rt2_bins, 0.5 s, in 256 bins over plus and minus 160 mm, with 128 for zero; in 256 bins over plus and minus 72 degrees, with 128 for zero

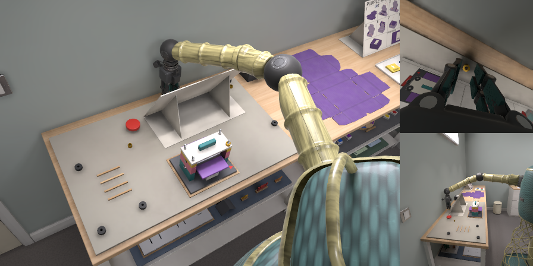R 956 -412 60, 0 -1 -100, 1 -100 1, 30. Base. Camera 130 248 1097, 43 -46 -78, -65 -76 10

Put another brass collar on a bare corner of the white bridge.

0 128 128 107 128 128 128 187 128 128 128
